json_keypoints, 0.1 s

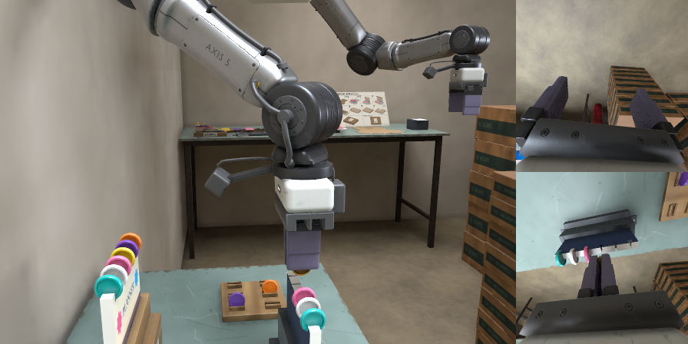R 58 -621 173, 0 0 -100, -18 98 0, 4. L 485 83 302, 0 0 -100, 0 100 0, 94. Base. Camera 50 -1130 387, -8 97 -21, 100 9 -1
{"right": {"points": [57.3, -621.0, 292.6, 60.2, -632.9, 172.6, 55.7, -608.9, 172.6]}, "left": {"points": [485.2, 82.9, 421.9, 485.2, 139.9, 301.9, 485.2, 25.9, 301.9]}, "base": [0.0, 0.0, 0.000]}

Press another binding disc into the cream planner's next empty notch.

{"right": {"points": [56.5, -620.9, 291.6, 58.8, -631.0, 171.6, 55.1, -611.0, 171.6]}, "left": {"points": [485.0, 83.3, 421.9, 485.0, 140.3, 301.9, 485.0, 26.3, 301.9]}, "base": [0.1, -0.1, 0.000]}
